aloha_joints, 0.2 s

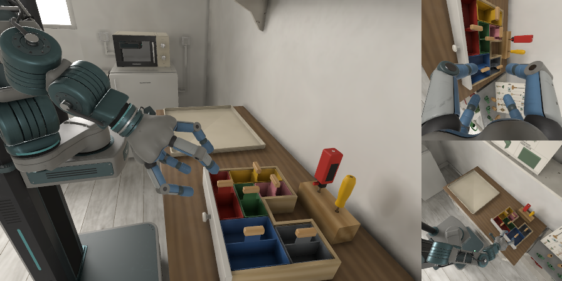R joints 120 -65 -3 132 -35 11 17, 354 -352 267, 74 -8 -66, 38 -76 53, 84, tips 0 -52 157, 52 0 157, 0 51 157, -52 0 157. Torso joints 571. Base. Camera 266 -742 562, 25 84 -49, 97 -26 5
[2.097, -1.141, -0.044, 2.304, -0.607, 0.196, 0.288, 0.52, 0.000, -0.052, 0.157, 0.052, 0.000, 0.157, 0.000, 0.051, 0.157, -0.052, 0.000, 0.157, 0.571, 0.000, 0.000, 0.000]

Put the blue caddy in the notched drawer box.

done
